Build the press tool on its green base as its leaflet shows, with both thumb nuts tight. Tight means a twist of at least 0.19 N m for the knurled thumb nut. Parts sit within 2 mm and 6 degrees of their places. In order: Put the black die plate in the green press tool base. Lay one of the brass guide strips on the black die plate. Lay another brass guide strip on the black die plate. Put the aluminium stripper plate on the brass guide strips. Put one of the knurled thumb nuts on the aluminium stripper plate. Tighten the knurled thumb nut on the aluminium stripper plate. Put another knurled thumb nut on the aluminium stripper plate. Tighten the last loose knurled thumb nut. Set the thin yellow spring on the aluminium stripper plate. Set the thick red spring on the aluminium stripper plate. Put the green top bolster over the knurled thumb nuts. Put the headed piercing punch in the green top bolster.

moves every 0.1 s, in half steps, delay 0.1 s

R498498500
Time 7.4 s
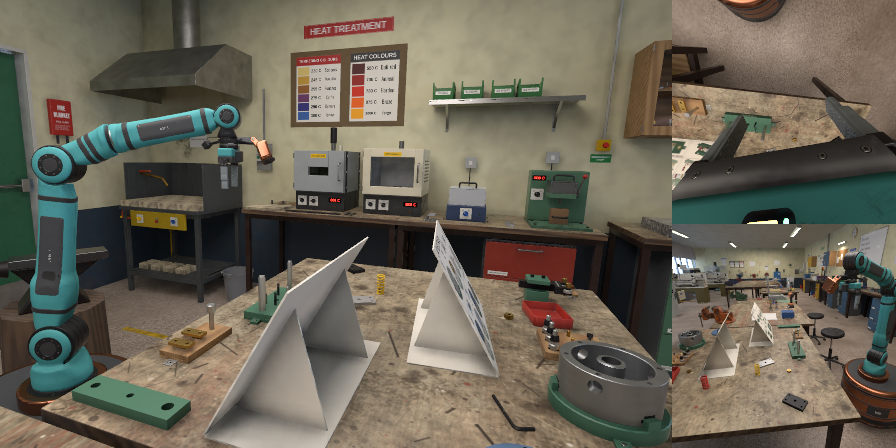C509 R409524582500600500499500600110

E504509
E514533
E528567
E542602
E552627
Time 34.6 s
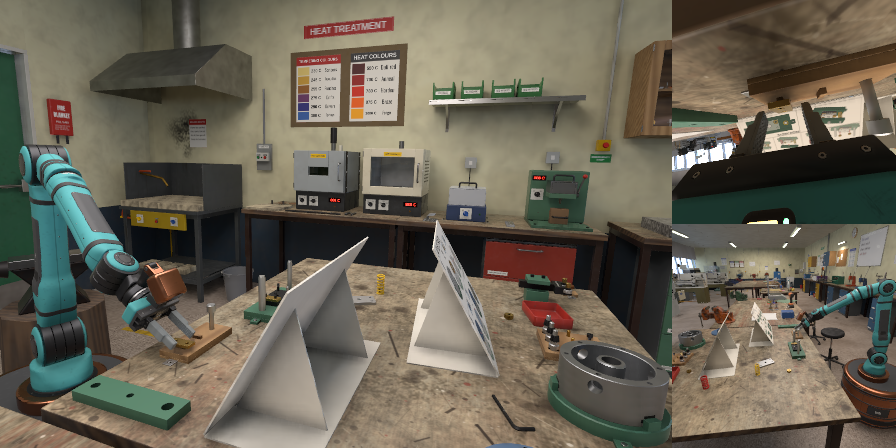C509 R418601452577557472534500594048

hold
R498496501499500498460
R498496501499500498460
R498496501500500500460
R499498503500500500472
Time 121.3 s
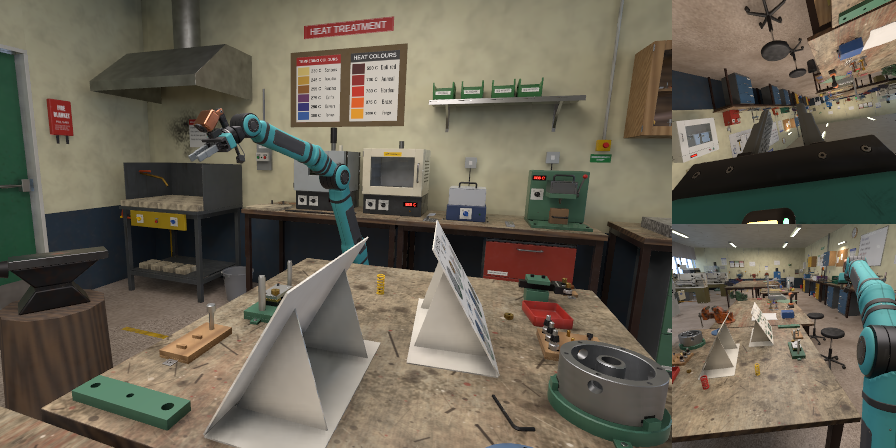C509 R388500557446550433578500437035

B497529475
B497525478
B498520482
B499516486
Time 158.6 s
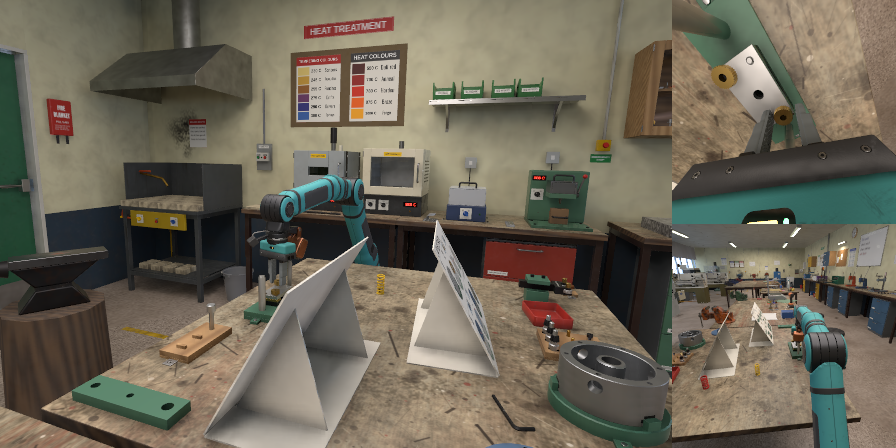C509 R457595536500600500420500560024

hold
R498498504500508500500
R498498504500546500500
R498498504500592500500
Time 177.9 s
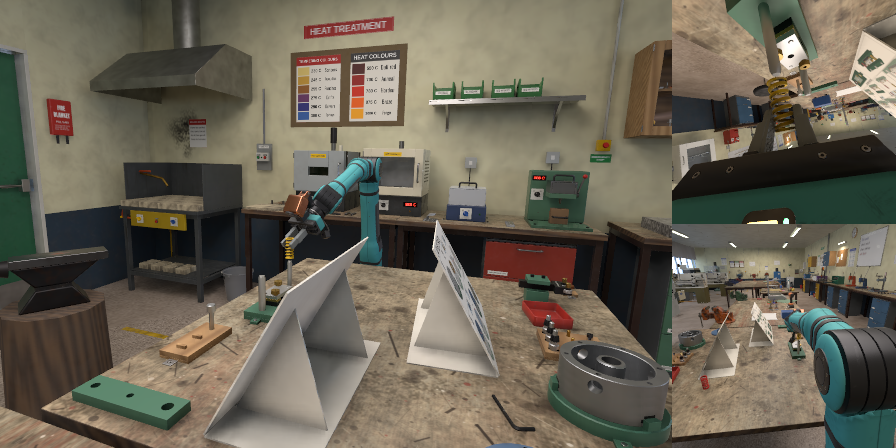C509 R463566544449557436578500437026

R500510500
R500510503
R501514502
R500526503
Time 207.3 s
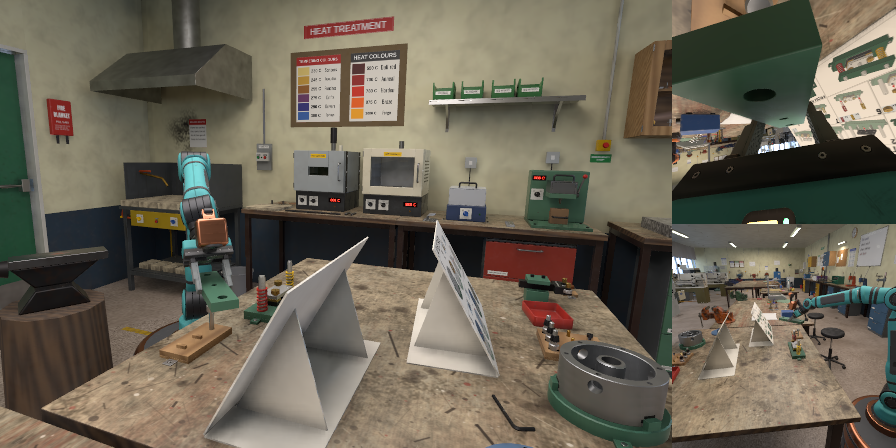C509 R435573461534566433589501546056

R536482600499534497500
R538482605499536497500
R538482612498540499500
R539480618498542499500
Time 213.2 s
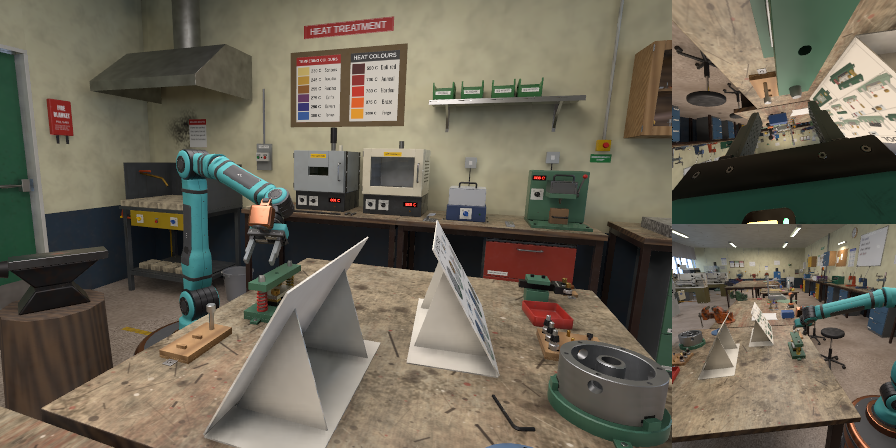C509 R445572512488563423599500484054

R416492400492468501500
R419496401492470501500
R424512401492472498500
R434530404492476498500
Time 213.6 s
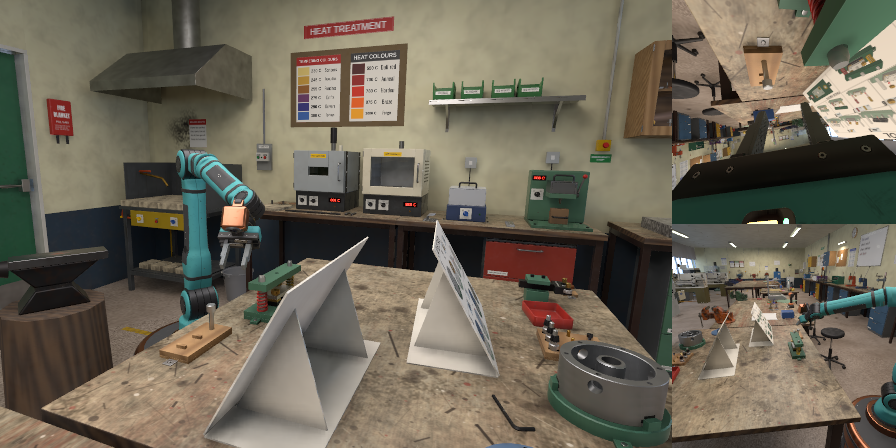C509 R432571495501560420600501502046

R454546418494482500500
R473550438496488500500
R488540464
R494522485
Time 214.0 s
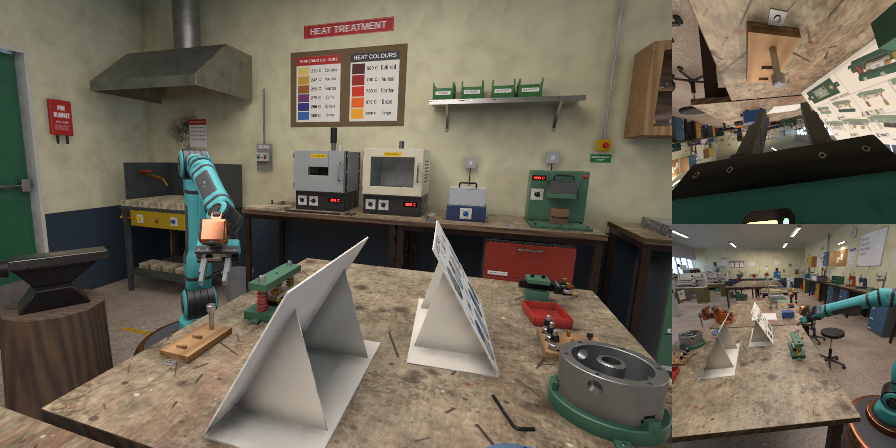C509 R424579481510558419599501513046

hold
hold
R500498500
hold
hold
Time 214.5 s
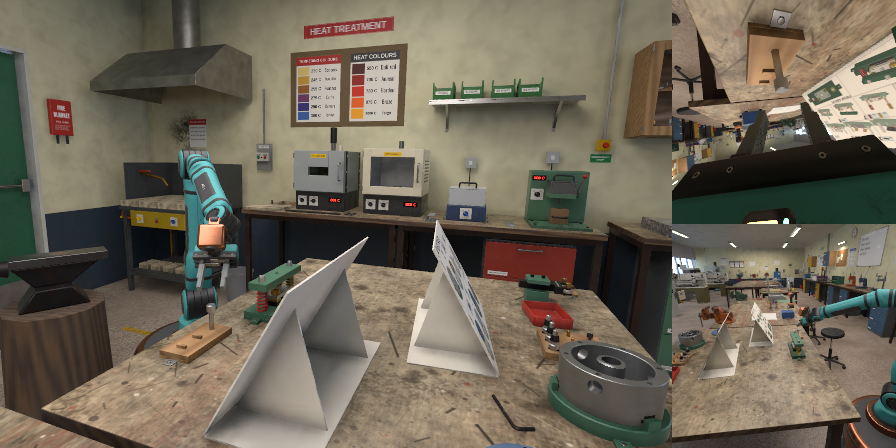C509 R424580480510557419599500513046

hold
hold
R500508498
R501518492
R502536482
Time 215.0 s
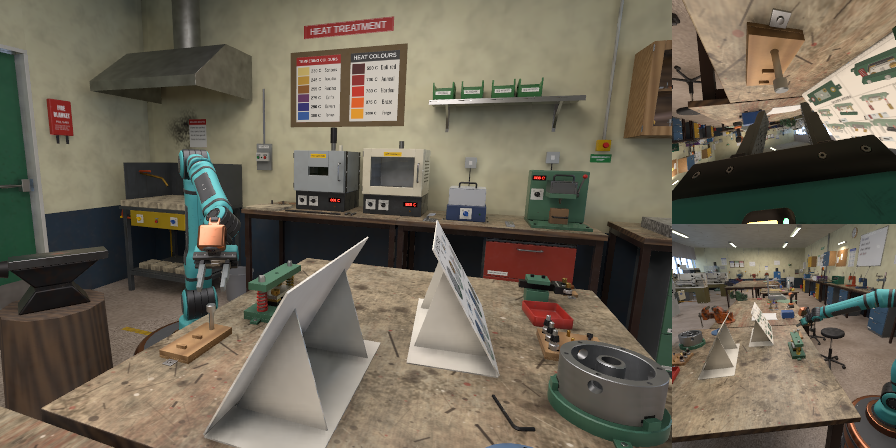C509 R424582480510557419599501513046

R503542476
R503540478
R502532484
R501518492
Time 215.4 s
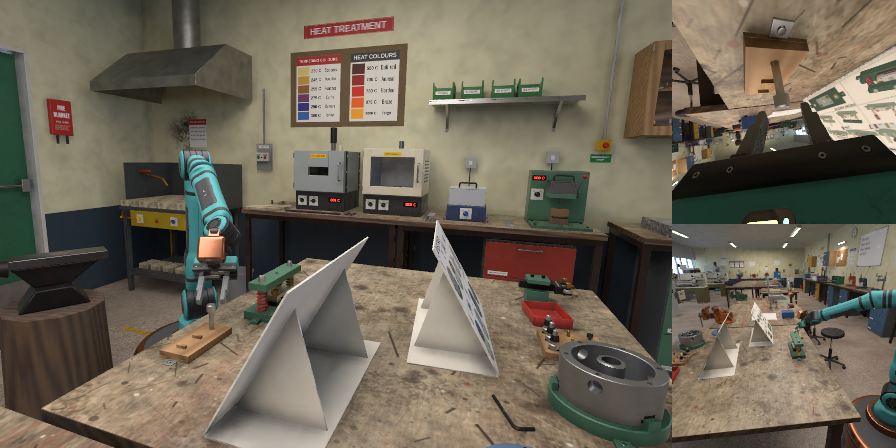C509 R425589476510557419599501513046

R498508498
R498502500
hold
hold
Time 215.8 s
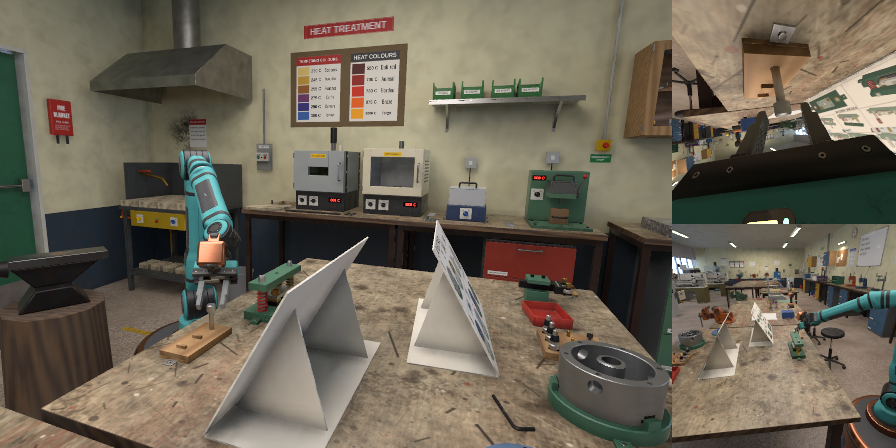C509 R425590475511557419599501513046

hold
R498498502500500500460
R498498502500500500460
R498498502500500500460
R498496502500500500479
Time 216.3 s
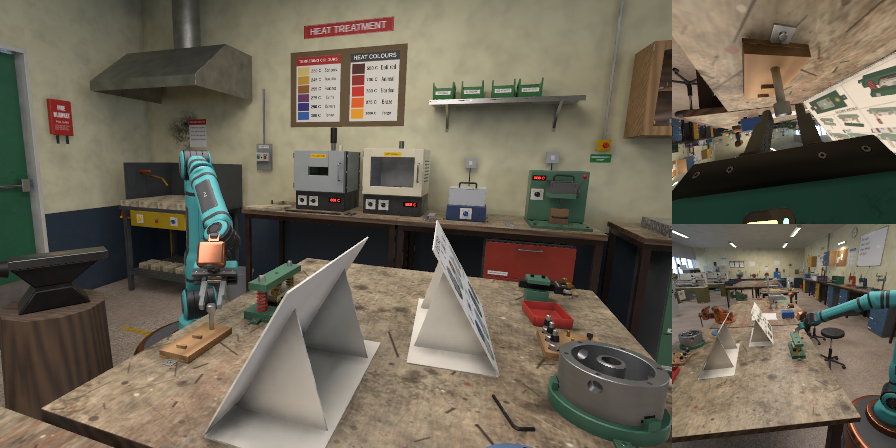C509 R425590475510557419599501513021

hold
hold
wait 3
R500482502
R500466502
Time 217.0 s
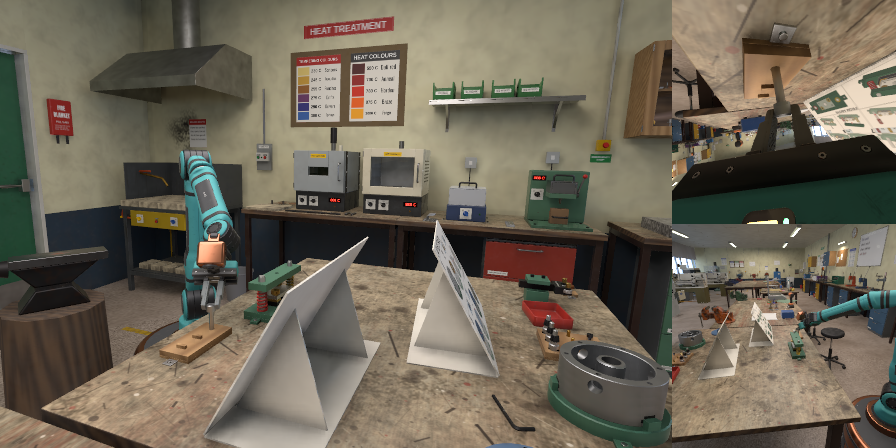C509 R425590475510558419599501513021

R501442506
R504424513498496498500
R520410533498490500500
R535406555500482500500
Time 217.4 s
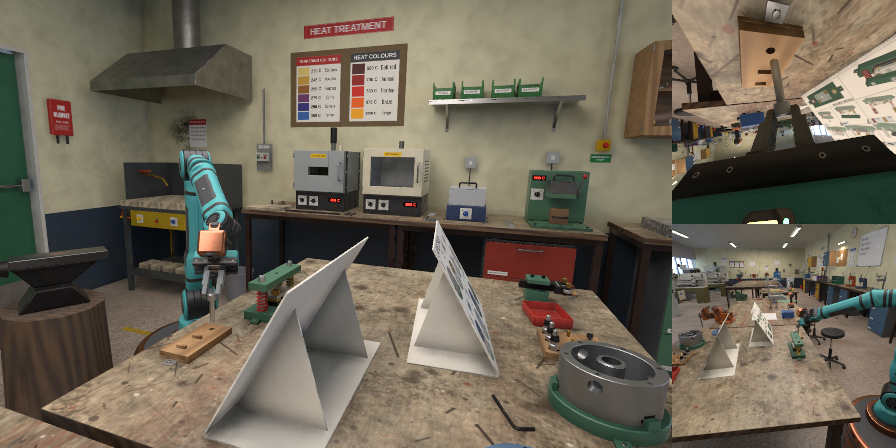C509 R426579477512557419599500515021

R555416579500474500500
R564432595500468500500
R571450606500464500500
R574458611500462500500
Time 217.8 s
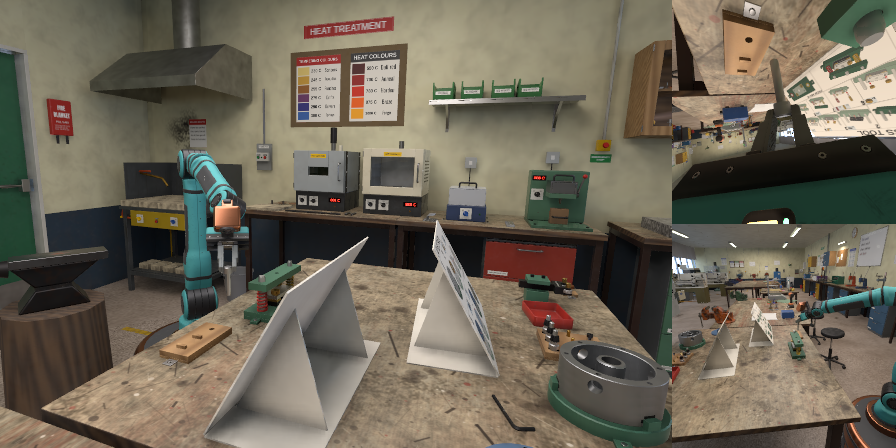C509 R436567491525557422595501531021

R577462613500462500500
R576462613500462500500
R578466614501462498500
R575474613501462498500
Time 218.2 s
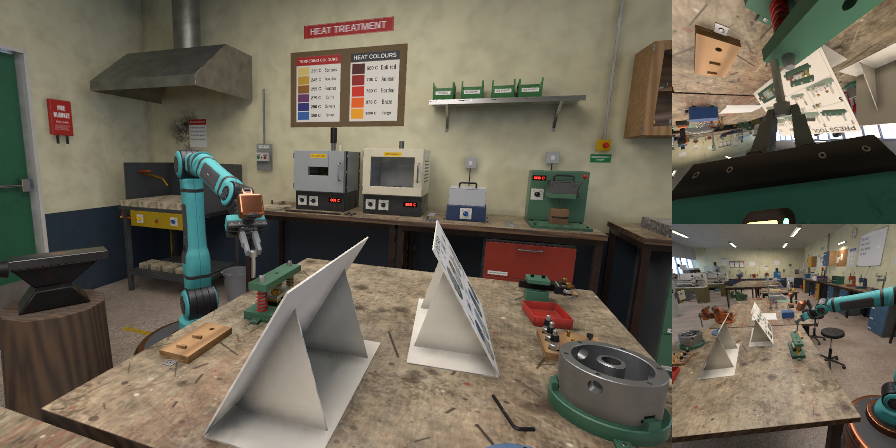C509 R449561510540557429586502550021

R564494597501466498500
R549512578500474500500
R530520547500484500500
R514514524
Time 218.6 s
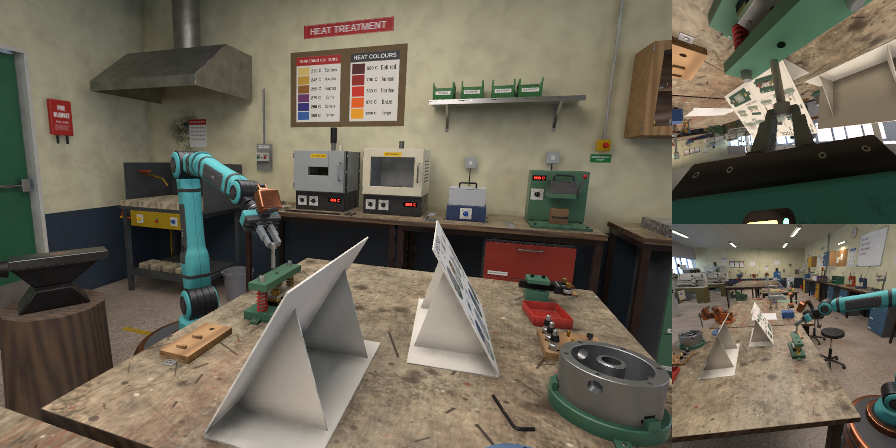C509 R459561524551557436577502564021

R504506508
hold
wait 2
R500502503
R500506503
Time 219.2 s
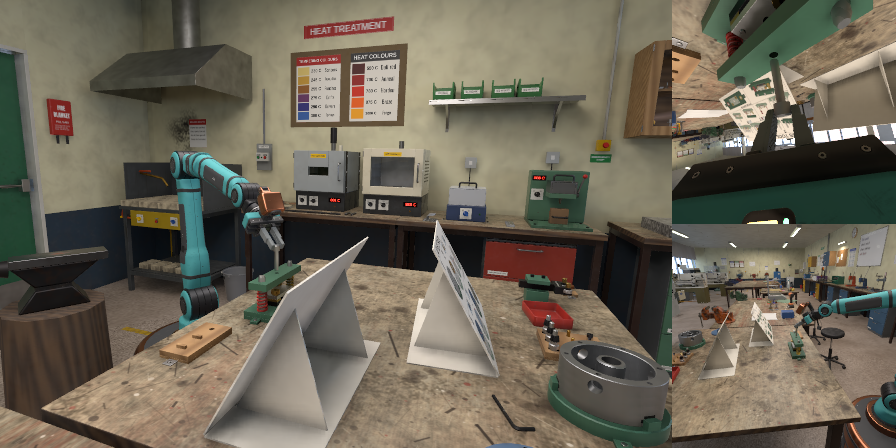C509 R459563524552557437576501565021

R500510503
R499510502
R499510502
R499512502
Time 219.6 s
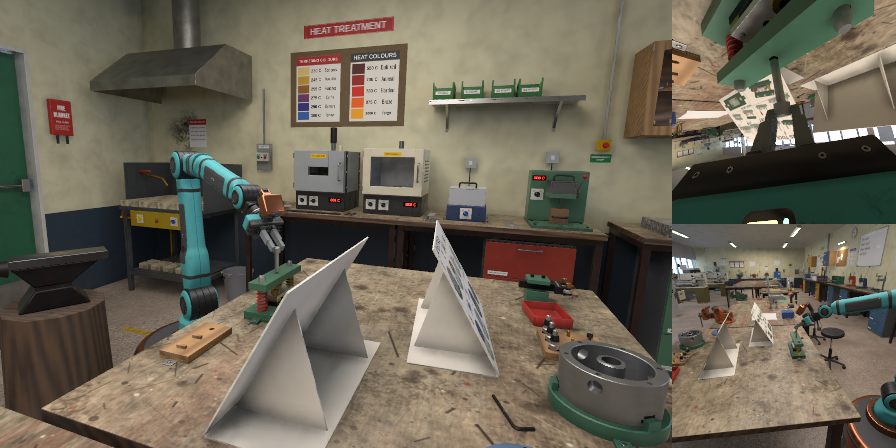C509 R460565524552557437576501565021

R499518502
R499524502
R499530502
R499532502
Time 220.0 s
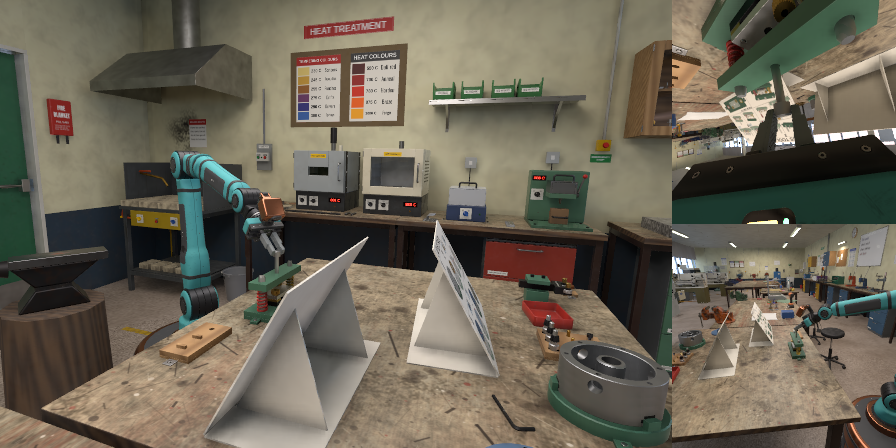C509 R460568524552557437576501565021

R499532502
R497534503
R497534503
R499532502
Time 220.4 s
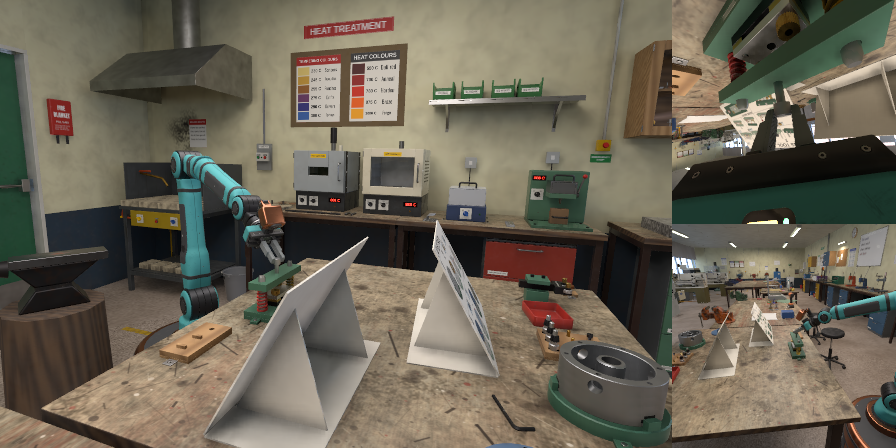C509 R460574524552557437576501565021

R499526502
R499520502
R497512503
hold
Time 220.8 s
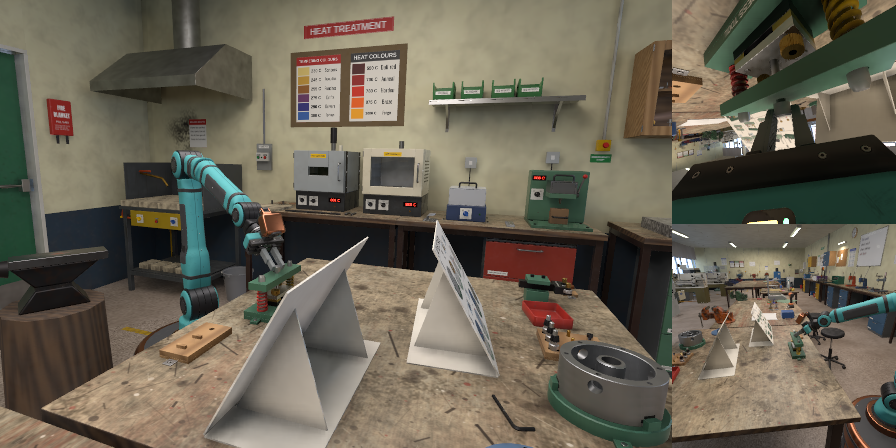C509 R460579524552557437576501565021

hold
R499500502
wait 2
R499500502500500500511
hold
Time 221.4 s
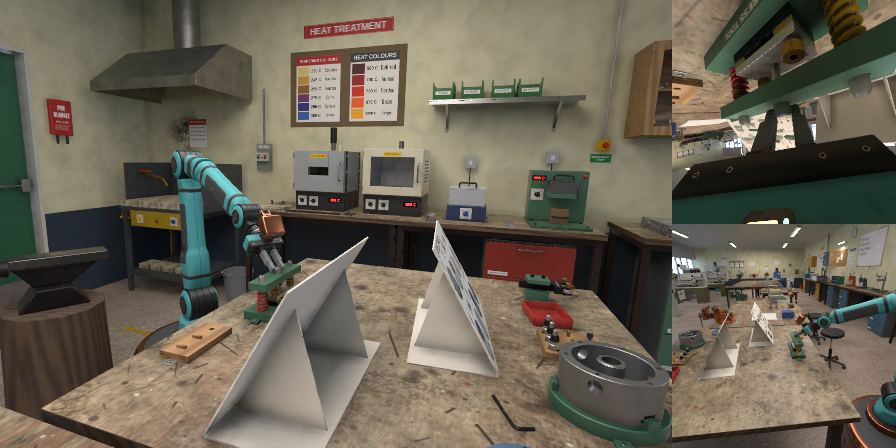C509 R460580524552557437576501565021

hold
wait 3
R496486507
R491470514
R482444524
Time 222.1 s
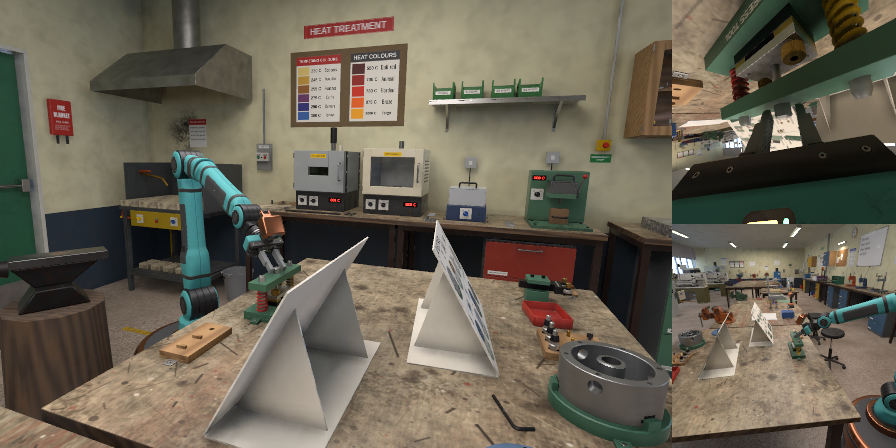C509 R459579525552557437576501565032

R472424534
R463410544
R455408553
R447418563
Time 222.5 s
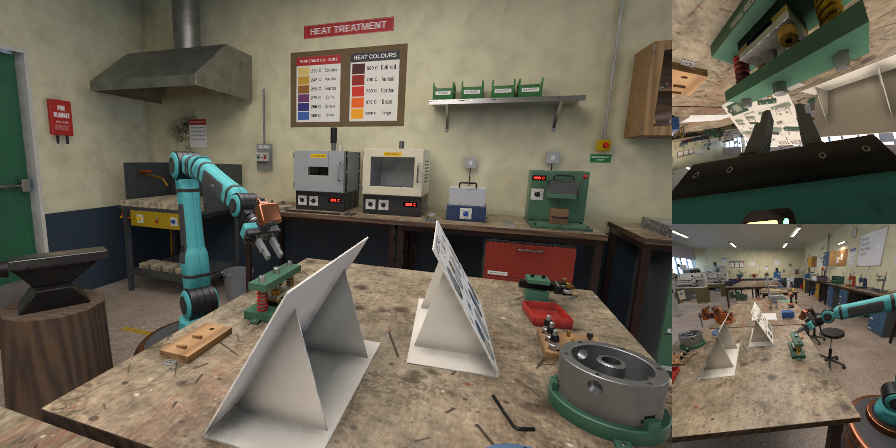C509 R455567530552557437576501565032

R443428567
R447444560
R457460548
R474478531
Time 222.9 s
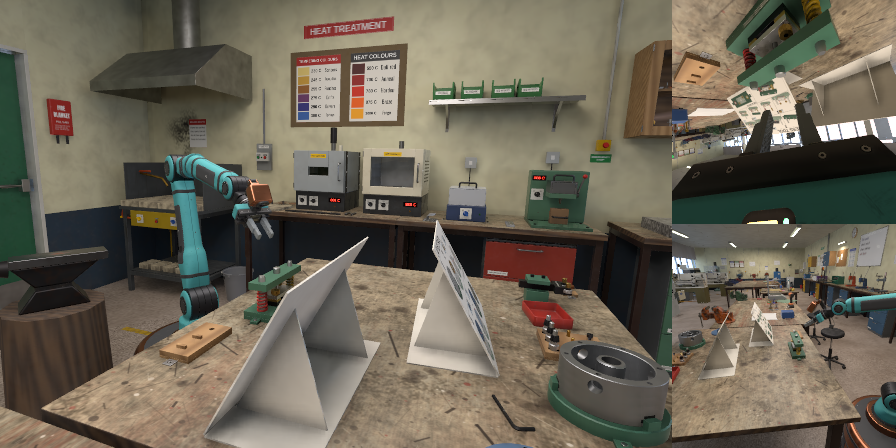C509 R446556541552557437576501565032

R487488518
hold
hold
hold
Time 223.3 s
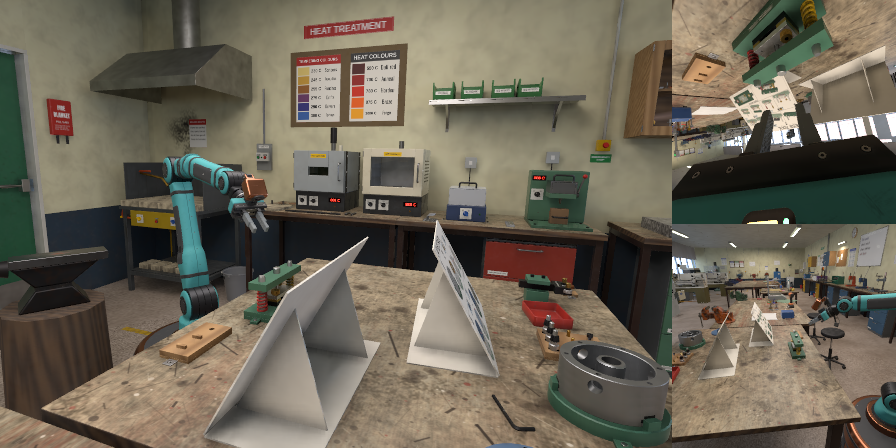C509 R443554543552557437576501565032

hold
hold
hold
hold
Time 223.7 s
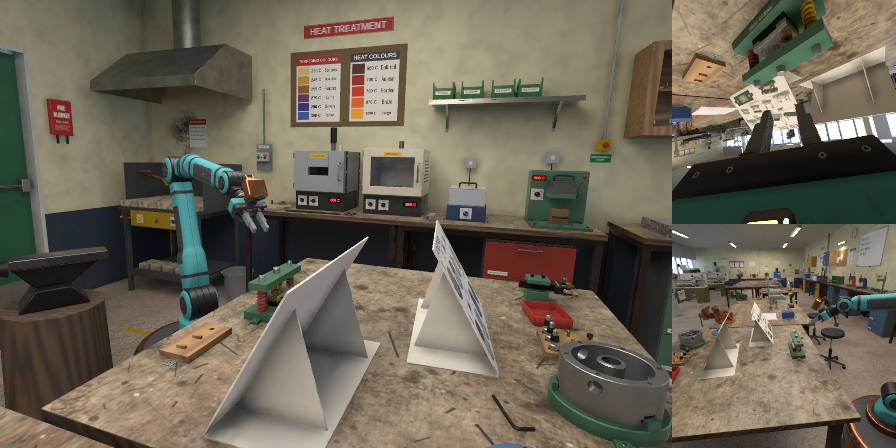C509 R443554543552557437576501565032

hold
hold
hold
hold
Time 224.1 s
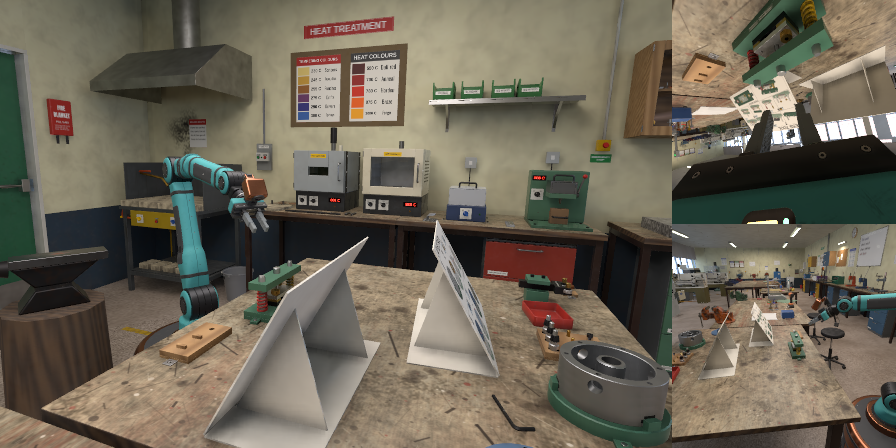C509 R443554543552557437576501565032

done
